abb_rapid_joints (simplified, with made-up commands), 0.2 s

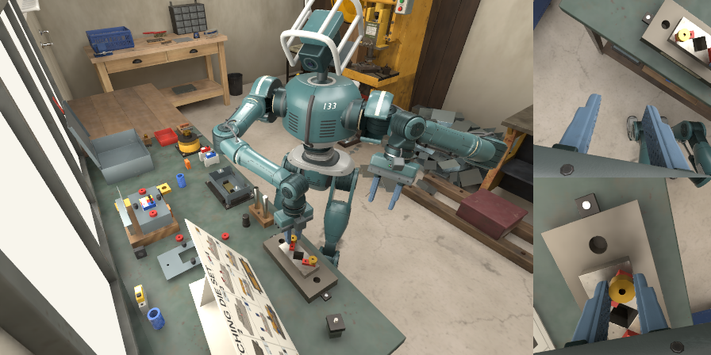R joints 88 0 -96 74 -90 84 -160, 462 72 76, 0 0 -100, -81 59 1, 25. L joints 83 74 -56 127 -87 100 41, 386 294 251, 30 -5 -95, -20 -98 0, 44. Torso joints 404. Base. Camera 1040 282 788, -71 -36 -61, -44 90 -3
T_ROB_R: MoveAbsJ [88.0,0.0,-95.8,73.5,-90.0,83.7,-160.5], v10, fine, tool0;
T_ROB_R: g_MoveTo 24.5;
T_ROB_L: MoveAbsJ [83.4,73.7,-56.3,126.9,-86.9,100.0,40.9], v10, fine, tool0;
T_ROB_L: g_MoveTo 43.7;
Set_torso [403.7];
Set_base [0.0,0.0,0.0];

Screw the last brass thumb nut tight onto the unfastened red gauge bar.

T_ROB_R: MoveAbsJ [88.0,0.1,-95.7,73.7,-90.2,83.7,-134.9], v10, fine, tool0;
T_ROB_R: g_MoveTo 0.0;
